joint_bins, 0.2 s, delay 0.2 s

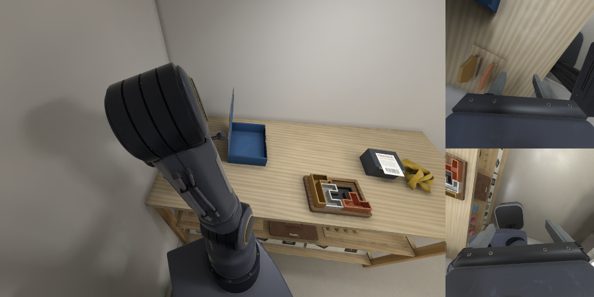R joints -9 9 14 78 -21 101 21, 398 -200 1263, 0 0 -100, 0 -100 0, 110. L joints 44 -17 -39 129 -17 45 -78, 60 462 996, 2 0 -100, -8 -100 0, 57. Torso joints 560. Base. Head 69 50. Camera -2 72 1569, 23 60 -77, 93 -36 0

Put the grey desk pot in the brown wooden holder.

128 128 128 128 128 128 128 255 130 160 109 96 168 138 139 132 128 128 128 128 128 128
